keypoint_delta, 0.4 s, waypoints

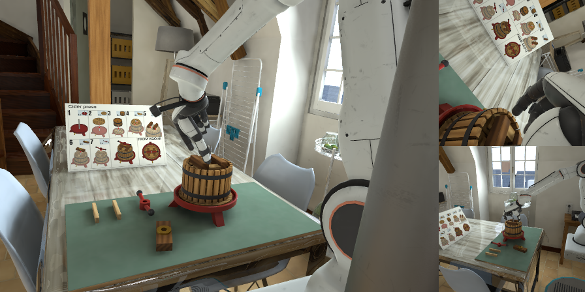R -45 246 863, 38 90 22, -46 -2 89, 69, tips 21 5 177, 22 128 178, 9 62 105, -14 57 93, -30 55 83. Base. Camera 463, 2 25 97, 100 -9 0

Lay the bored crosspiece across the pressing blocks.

R486487454479510482489510486t500501500i500501500m500500500r500500501l500500502 B500500500
